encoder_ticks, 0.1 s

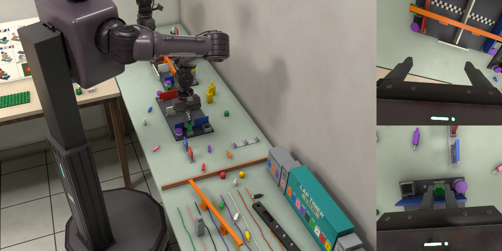R joints 80 29 -124 101 -68 -14 95, 351 -190 847, -10 -23 -97, -93 37 1, 20. L joints 100 46 -124 76 -65 13 111, 548 347 973, 0 0 -100, -18 -98 0, 110. Torso joints 845. Base. Camera -514 -1220 1963, 49 59 -64, 75 -66 -3
2962,2381,642,3200,1273,1884,3130,20,3181,2568,636,2917,1312,2192,3312,110,845,0,0,2048

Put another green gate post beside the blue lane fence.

2962,2381,643,3203,1272,1882,3133,36,3182,2569,636,2917,1312,2192,3312,110,845,0,0,2048
